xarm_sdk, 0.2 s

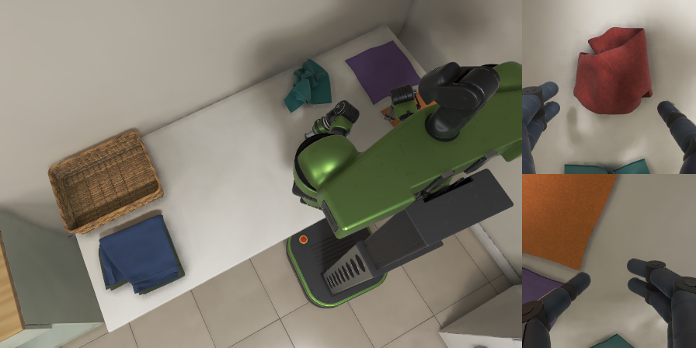R 388 -351 141, 0 0 -100, -57 82 0, 39, tips 0 -28 145, 12 27 147, -12 27 147. L 412 -24 103, 0 -1 -100, 35 94 0, 106, tips 0 62 145, 12 -61 147, -12 -61 147. Base. Camera -159 455 1560, 34 -12 -93, -40 -92 -3
right.set_servo_cartesian([387.8, -350.9, 141.2, 179.8, 0.0, -144.9])
right.set_gripper_position(262)
right.move_thumb(0.0, -28.5, 145.4)
right.move_index(11.5, 27.4, 146.8)
right.move_middle(-11.5, 27.4, 146.9)
left.set_servo_cartesian([412.5, -23.7, 102.6, -179.7, 0.2, 159.3])
left.set_gripper_position(712)
left.move_thumb(0.0, 61.9, 145.4)
left.move_index(11.5, -61.0, 146.7)
left.move_middle(-11.5, -60.8, 146.5)
base.move(0.0, 0.0, 0.0)

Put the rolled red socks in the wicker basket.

right.set_servo_cartesian([387.7, -350.9, 141.2, 179.8, 0.0, -144.9])
right.set_gripper_position(263)
right.move_thumb(0.0, -28.6, 145.4)
right.move_index(11.5, 27.5, 147.0)
right.move_middle(-11.5, 27.8, 146.9)
left.set_servo_cartesian([413.2, -22.5, 104.6, -179.3, 0.1, 159.1])
left.move_thumb(0.0, 62.3, 145.2)
left.move_index(11.5, -60.9, 146.1)
left.move_middle(-11.5, -60.8, 147.0)
base.move(0.0, 0.1, 0.0)
